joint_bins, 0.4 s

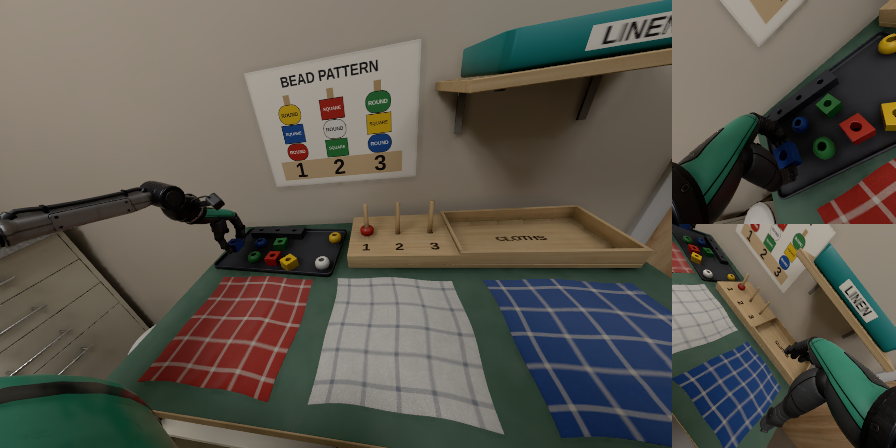R joints 99 55 -42 107 -90 92 -173, 515 -189 265, 9 0 -100, 74 67 7, 96, tips 15 -12 123, 21 106 124, 4 106 125, -13 107 122, -28 104 102. L joints 51 111 -46 97 97 -44 14, 472 596 58, -1 0 -100, -95 -31 1, 30, tips 15 -23 124, 24 -68 125, 7 -68 126, -10 -42 57, -22 -41 51. Torso joints 141. Base. Head 32 17. Camera 200 49 380, 71 50 -50, 50 -85 -14

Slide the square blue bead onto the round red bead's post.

128 128 128 128 128 128 128 255 128 128 128 128 128 128 128 128 128 128 128 128 128 128 128 115 112 169 140 98 98 166 41 128 128 128 128 128 128 128 128 128 128 128 128 128 128 128 128 128 128 128 128 128
